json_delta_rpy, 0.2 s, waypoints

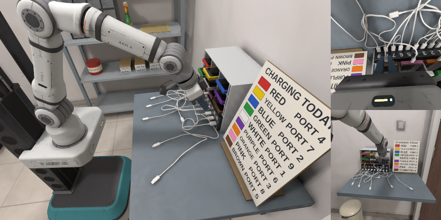R 684 -71 97, 51 5 -86, -11 99 -1, 11. Camera 559 -555 508, -3 75 -66, 100 0 -5

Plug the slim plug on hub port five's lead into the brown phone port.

{"arm": {"position": {"x": 12.7, "y": 3.2, "z": -0.8}, "grip": 0.00}}
